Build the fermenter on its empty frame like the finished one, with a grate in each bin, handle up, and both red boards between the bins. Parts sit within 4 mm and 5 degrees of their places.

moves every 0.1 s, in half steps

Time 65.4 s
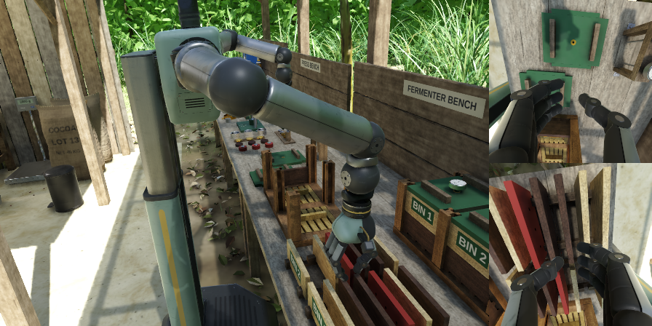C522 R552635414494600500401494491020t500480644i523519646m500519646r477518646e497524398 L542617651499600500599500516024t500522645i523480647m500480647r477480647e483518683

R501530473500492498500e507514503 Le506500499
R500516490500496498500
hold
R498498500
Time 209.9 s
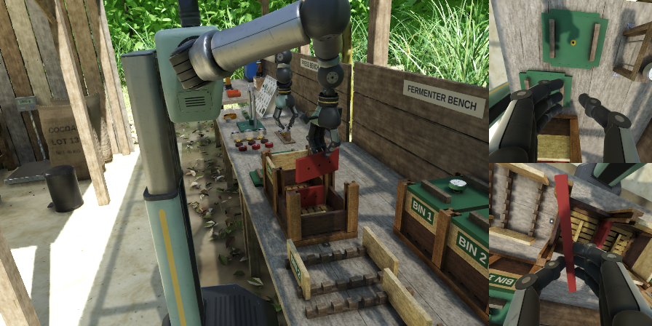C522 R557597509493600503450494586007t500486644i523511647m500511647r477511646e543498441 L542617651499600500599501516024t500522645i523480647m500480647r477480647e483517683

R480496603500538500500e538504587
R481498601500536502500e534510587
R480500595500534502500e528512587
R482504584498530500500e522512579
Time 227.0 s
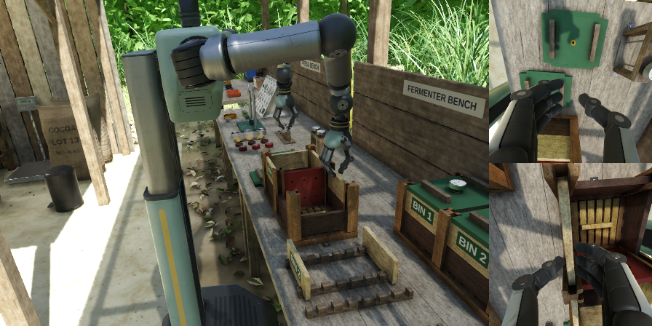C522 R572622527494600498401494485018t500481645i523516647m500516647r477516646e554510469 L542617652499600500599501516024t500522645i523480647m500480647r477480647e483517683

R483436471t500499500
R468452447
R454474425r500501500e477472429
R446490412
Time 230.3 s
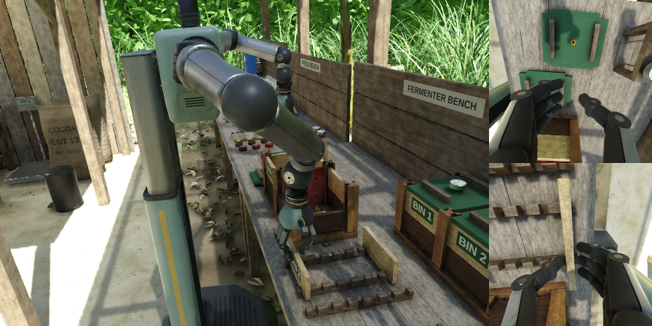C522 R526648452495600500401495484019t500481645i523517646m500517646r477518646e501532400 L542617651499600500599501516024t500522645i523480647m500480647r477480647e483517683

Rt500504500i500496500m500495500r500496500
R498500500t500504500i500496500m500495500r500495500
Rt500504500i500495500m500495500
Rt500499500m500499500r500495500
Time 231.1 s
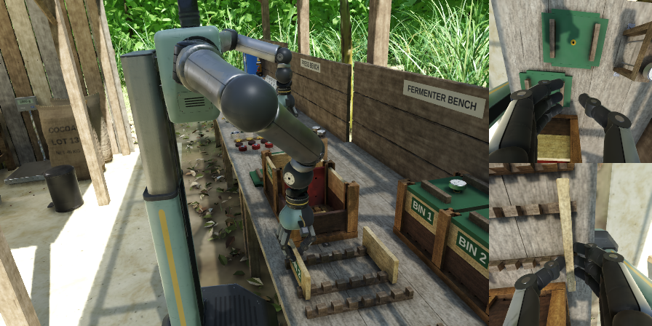C522 R526649452495600500401495485009t500485645i523512646m500512647r477511646e501532400 L542617651499600500599501516024t500522645i523480647m500480647r477480647e483517683

Rt500529483m500483492
Rt500529483i500484493m500482492r500484493
R498494500
R498478500
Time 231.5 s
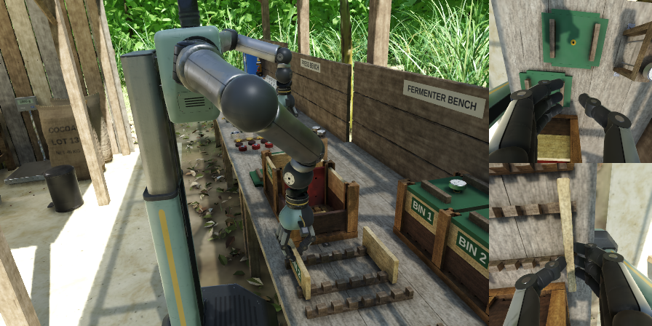C522 R526649452495600500401495484007t500486644i523512646m500511647r477511646e501532400 L542617651499600500599501516024t500522645i523480647m500480647r477480647e483517683

R500456500
R502430502
R503406506
R508392511
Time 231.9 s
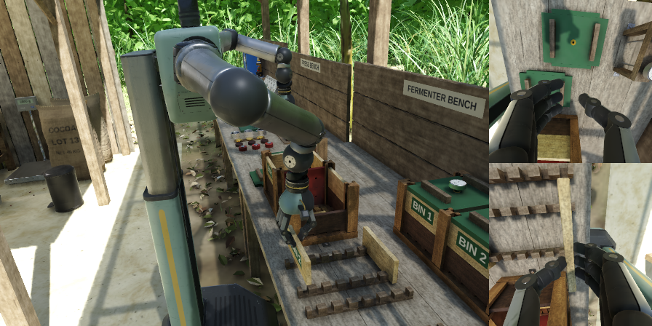C522 R527634452495600501401495484007t500486644i523512646m500511647r477511646e496527398 L542617651499600500599501516024t500522645i523480647m500480647r477480647e483517683

R511390514
R516390522
R519396527e532466511 Le504500497
R524410532498500500500
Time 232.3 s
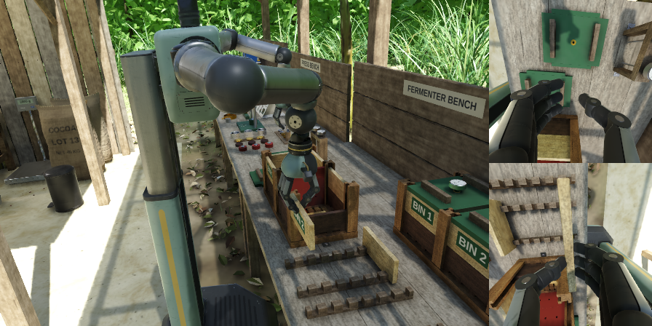C522 R530611457495600500401495485007t500486644i523512646m500511647r477511646e497521398 L542617651499600500599500516024t500522645i523480647m500480647r477480647e483517683

R524426534e551442525
R524438543496500501500e562426532
R534446565e587410558
R536464589496500501500e606406583
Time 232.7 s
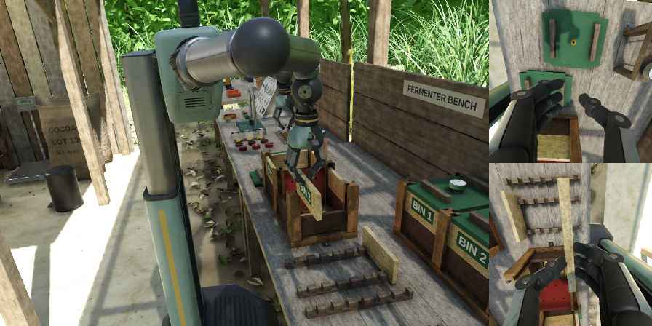C522 R536597467495600499401495485007t500486644i523512646m500511647r477511646e511507405 L542617651499600500599501516024t500522645i523480647m500480647r477480647e483518683

R529484605496500501500e609422601
R515494609496500499500e600448606
R495498611e588468608
R477496610500500498500e576478610
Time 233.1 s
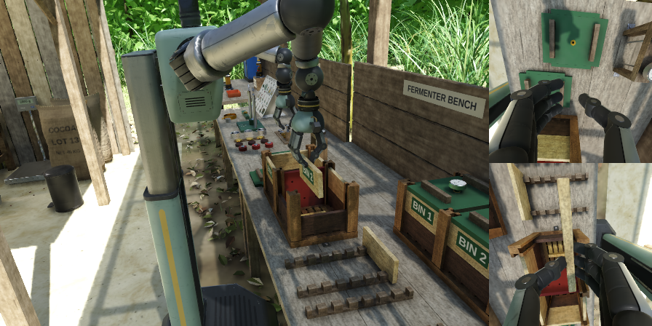C522 R541595488495600495401495485007t500486644i523512646m500511647r477511646e533494428 L542617652499600500599501516024t500522645i523480647m500480647r477480647e483518683

R462496604498500498500e567484612
R450500596e555490614
R444504587498500500500
R447510570t500528484
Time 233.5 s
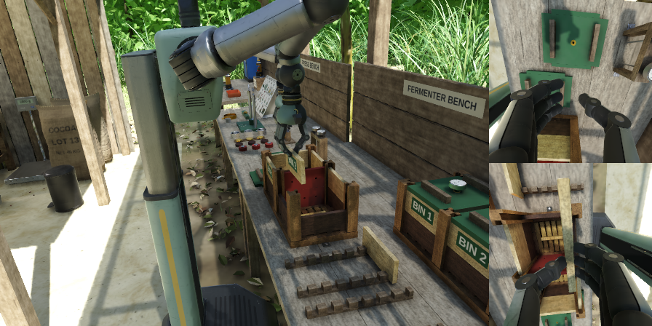C522 R531596512496600493401495485007t500486644i523512646m500511647r477511646e546491453 L542617652500600500599500516024t500522645i523480647m500480647r477480647e483518683

R463518543
R479520520
R491512504
R496506499
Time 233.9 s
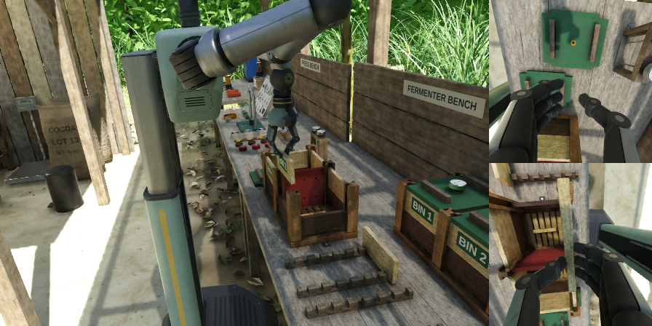C522 R526599519495600493401494485007t500486644i523512646m500511647r477511646e550494463 L542617652499600500599501516024t500522645i523480647m500480647r477480647e483517683

hold
hold
hold
hold
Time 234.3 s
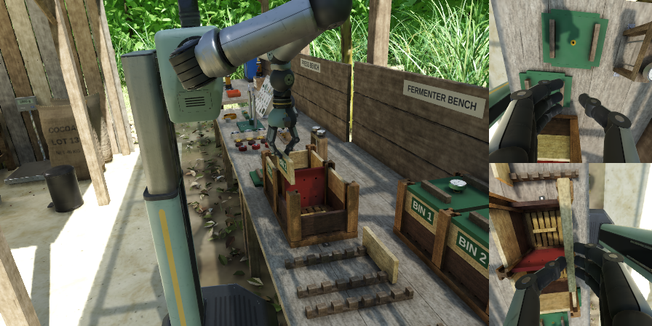C522 R526600519495600493401494485007t500486644i523512646m500511647r477511646e550494463 L542617652499600500599500516024t500522645i523480647m500480647r477480647e483518683

hold
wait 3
R497498496
hold
hold
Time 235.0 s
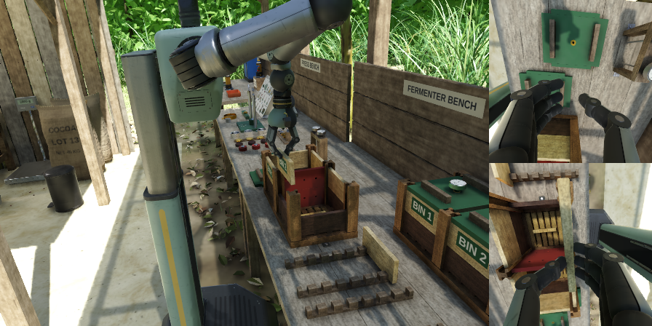C522 R526600519495600493401494485007t500486644i523512646m500511647r477511646e550494463 L542617652499600500599501516024t500522645i523480647m500480647r477480647e483518683

R495506495
R493514493498498502500
R493518495
R496518499
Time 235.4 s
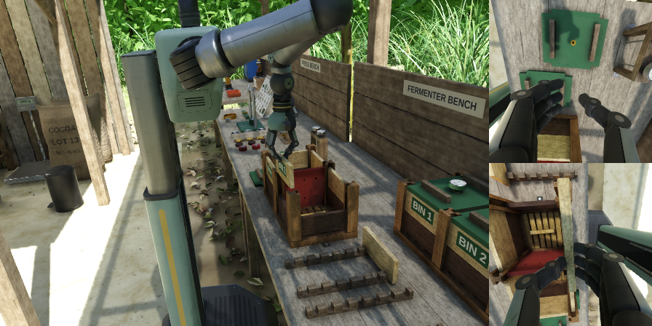C522 R525602518494600492402493484007t500486644i523512646m500511647r477511646e550496463 L542617651499600500599500516024t500522645i523480647m500480647r477480647e483518683

R497520505
R497524509
R498524502504500501500
R499524492508500501500
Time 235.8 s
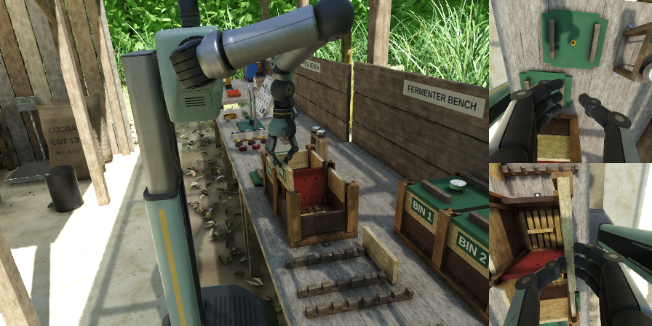C522 R525608519494600494402493484007t500486644i523512646m500511647r477511646e552501465 L542617652499600500599501516024t500522645i523480647m500480647r477480647e483518683

R500530488510500500500e500524464
R498540490511500502500t500527485i500483493m500481491r500483492e499532472
R499550494
R499556496
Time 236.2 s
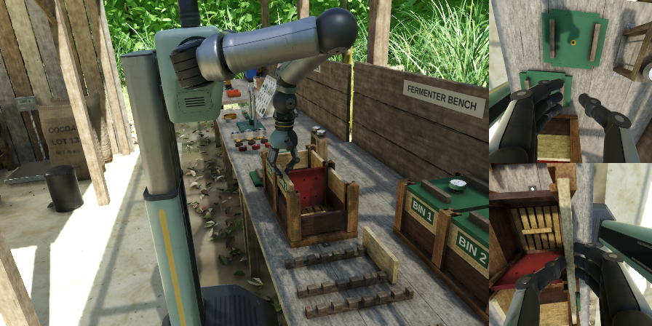C522 R525616518493600499402493484007t500486644i523512646m500511647r477511646e552508459 L542617651500600500599500516024t500522645i523480647m500480647r477480647e483518683

R499550496
R500536498
R497524496
R497516496
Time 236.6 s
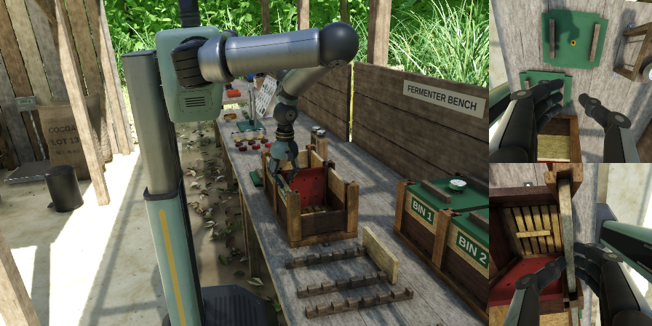C522 R526626518493600499402493484007t500486644i523512646m500511647r477511646e553515460 L542617652499600500599501516024t500522645i523480647m500480647r477480647e483518683

hold
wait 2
Rt500515494i500491497m500490496r500491497
R498500498t500499500i500499500m500499500r500499500
Ri500501500m500501500r500501500
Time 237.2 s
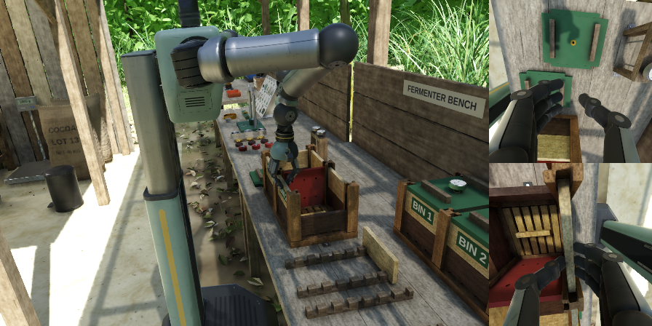C522 R526626518493600499402493484009t500485644i523512647m500512647r477512646e553516460 L542617652499600500599501516024t500522645i523480647m500480647r477480647e483518683

hold
Rt500500499i500501500m500501500r500501500
R498496498i500501500m500501500r500501500
R498482498t500497500i500504500m500504500r500504500
R499462496t500496500
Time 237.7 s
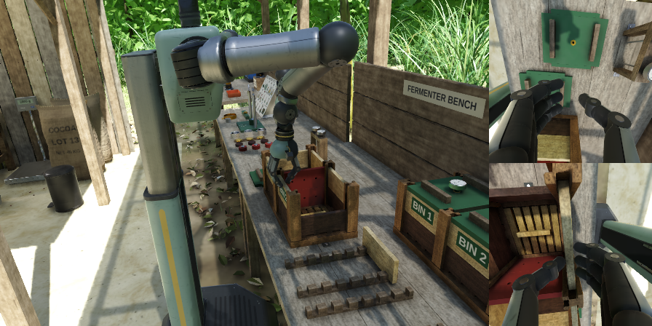C522 R526625518493600499402493484013t500483644i523514647m500514647r477514647e553515460 L542617652499600500599501516024t500522645i523480647m500480647r477480647e483518683

R506444489i500504500r500504500
R519438480t500498501m500503500r500503500e484444464
R538452463
R555472446i500501500
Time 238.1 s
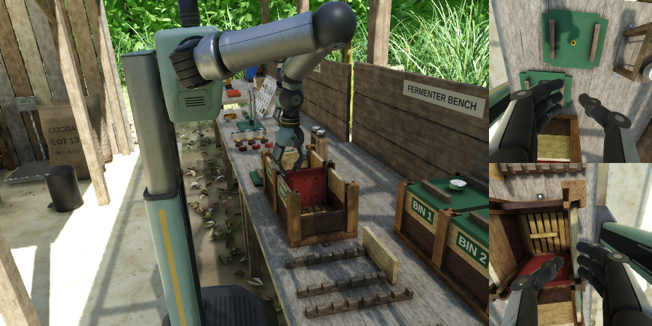C522 R530613514493600499402493484020t500480645i523518647m500518647r477518647e550505452 L542617652500600500599500516024t500522645i523480647m500480647r477480647e483517683

R567488431500502500500
R574496426500502498500
R574500426
R575500428
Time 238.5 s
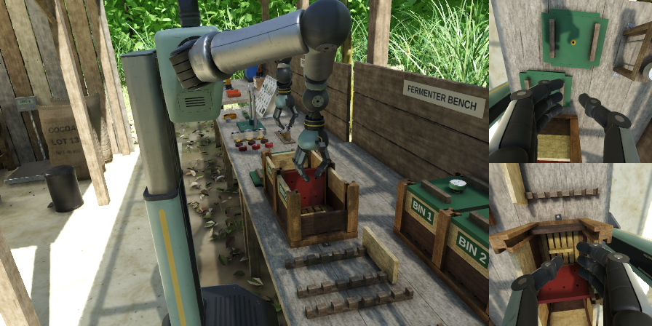C522 R548612496493600499401493485021t500480645i523518647m500518647r477518647e542504436 L542617651499600500599501516024t500522645i523480647m500480647r477480647e483517683

R575498428e470492457
R575500428500500498500
R575506428e480514467
R571516429e487530472
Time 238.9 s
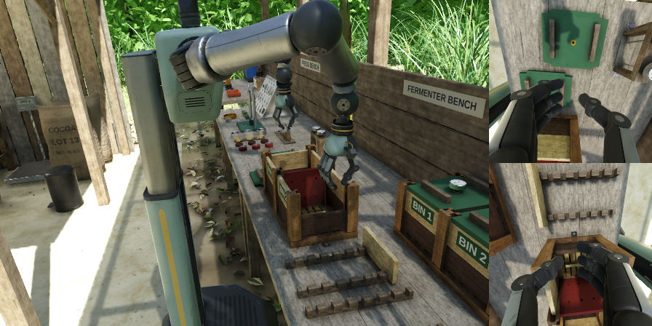C522 R564613481494600500401494485021t500480645i523519647m500518647r477518647e535504427 L542617652500600500599500516024t500522645i523480647m500480647r477480647e483518683

R567534433
R562552438
R557566445497500496500e511552502
R550572452
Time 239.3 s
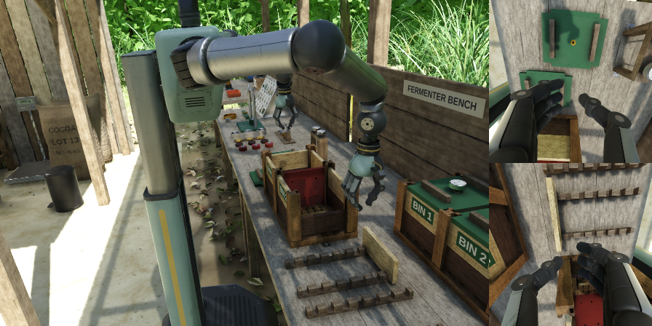C522 R578625468494600499401494485021t500480645i523519647m500518647r477518647e536513426 L542617651499600500599500516024t500522645i523480647m500480647r477480647e483518683

R541572458500502498500
R536566463
R524552475
R512534486
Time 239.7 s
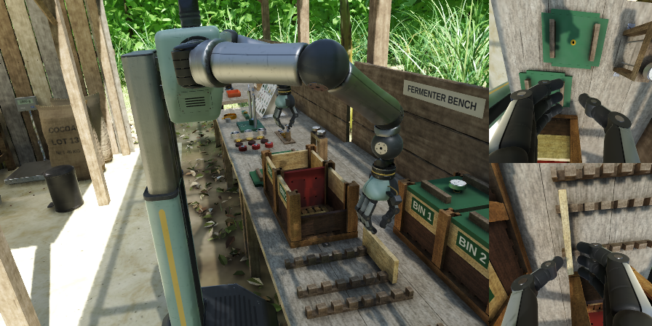C522 R585638461494600499401494486021t500480645i523519647m500518647r477518647e539522429 L542617651499600500599501516024t500522645i523480647m500480647r477480647e483518683

R503516493
R500506498
hold
hold
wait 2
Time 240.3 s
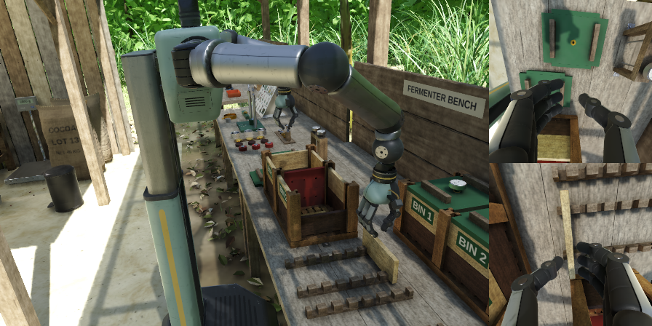C522 R586640460495600499401495486021t500480645i523519647m500518647r477518647e539523429 L542617651499600500599501516024t500522645i523480647m500480647r477480647e483518683

hold
R498498500
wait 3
R496510503
R497522505502498500500
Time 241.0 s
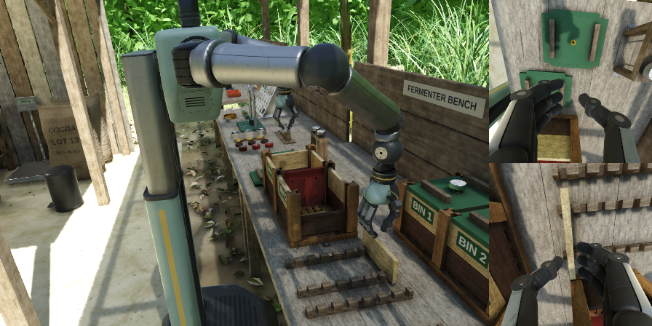C522 R585642461495600499401495486021t500480645i523519647m500518647r477518647e540524430 L542617651499600500599500516024t500522645i523480647m500480647r477480647e483518683

R497528505
R498526502
R498524500
R496518499t500502500i500498500m500497500r500498500
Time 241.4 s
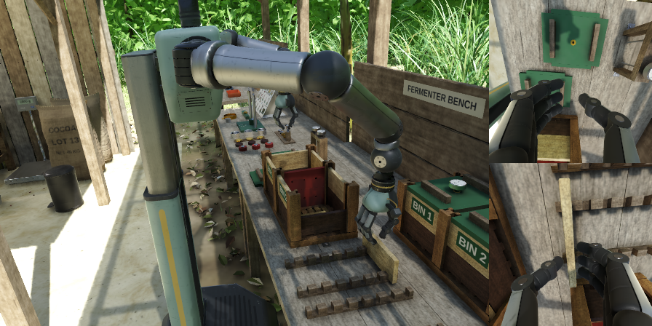C522 R585647462495600500401495485021t500480645i523519647m500518647r477518647e540528431 L542617651499600500599501516024t500522645i523480647m500480647r477480647e483518683

R498512498t500505500i500495500m500494500r500495500
R498506498t500505500i500495500
Rt500505500i500494500m500494500r500495500
Rt500505500i500494500m500494500r500495500
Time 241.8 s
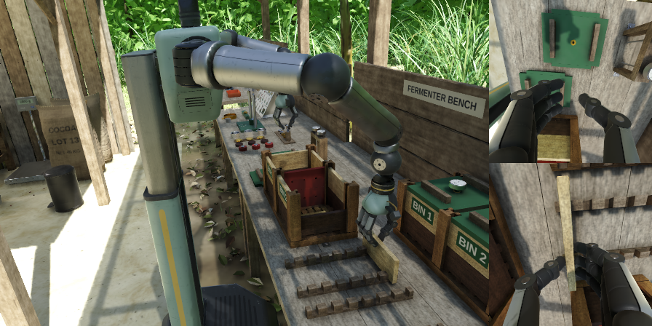C522 R585649462495600500401495485012t500484645i523514647m500513647r477514647e541529432 L542617651499600500599500516024t500522645i523480647m500480647r477480647e483518683

Rt500501500i500494500m500499500r500495500
Rt500502499i500499499m500498499r500499500
Rt500514494i500494497m500492497r500495498
Rt500526487i500488494m500486494r500489495
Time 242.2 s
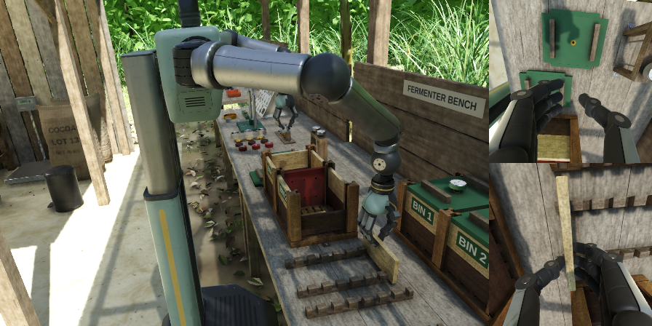C522 R585649462495600500401495485009t500485645i523512647m500512647r477512647e541529432 L542617651499600500599500516024t500522645i523480647m500480647r477480647e483518683

Rt500532481i500483492m500482492r500484492
hold
Ri500483492m500482491r500484492
hold
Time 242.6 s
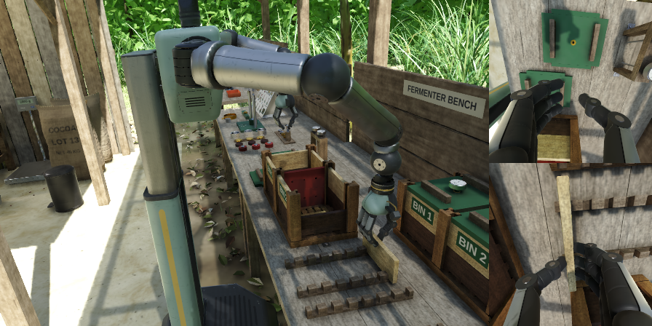C522 R585649462495600500401495485007t500486644i523512647m500511647r477511646e541529432 L542617651499600500599501516024t500522645i523480647m500480647r477480647e483518683

R500496500
R500480500
R498458500
R496430501
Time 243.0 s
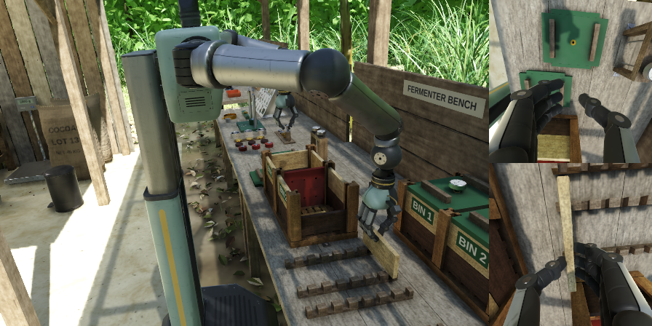C522 R585643462495600500401495485007t500486644i523512647m500511647r477512646e540526430 L542617651499600500599501516024t500522645i523480647m500480647r477480647e483518683

R494408503
R491398508500502502500e489442486
R488400510500508502500e488448488
R488410512500520502500e488460490
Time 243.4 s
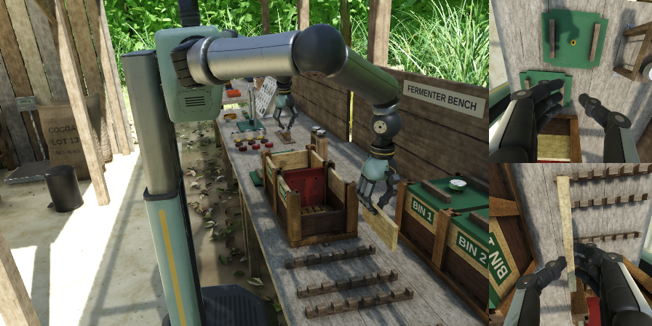C522 R584622464495600500401495489007t500486644i523512647m500512647r477512646e536515426 L542617651499600500599501516024t500522645i523480647m500480647r477480647e483517683

R484424513498530502500e491466495
R485428517498536502500e493472497
R481432520498538502500e493478497
R478438524498536502500e496478501
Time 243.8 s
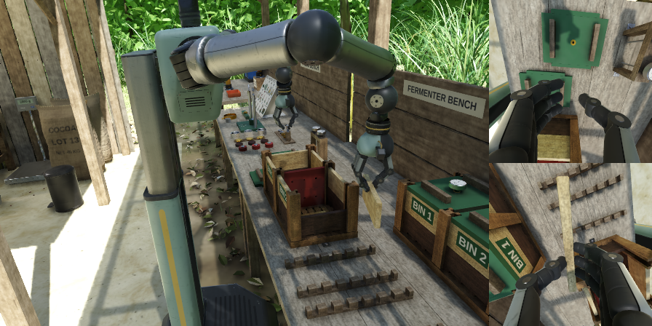C522 R580607468494600501402493516007t500486644i523512647m500512647r477512646e533508423 L542617651499600500599501516024t500522645i523480647m500480647r477480647e483518683

R474444527498536502500e497470505
R476458527498536502500e499468508
R478474524498536502500e501480508
R480484522498536502500e503492506
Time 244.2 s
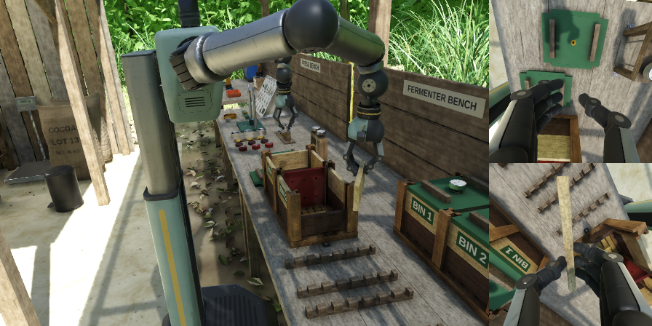C522 R575599474492600502410492542007t500486644i523512647m500512647r477512646e532503424 L542617651499600500599501516024t500522645i523480647m500480647r477480647e483518683

R480488522498538500500e503488508
R480490522498536500500e504482511
R478494522498536502500e504488509
R476494525498536502500
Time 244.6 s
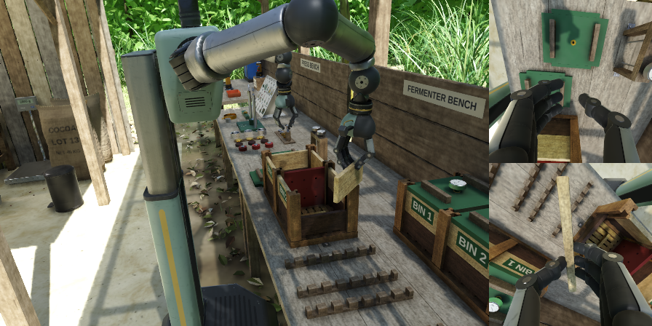C522 R571597479492600503425492566007t500486644i523512647m500512647r477512646e532500425 L542617651499600500599501516024t500522645i523480647m500480647r477480647e483518683

R476496525498536500500
R476498525498536500500
R476498525498536502500
R474496527498536502500
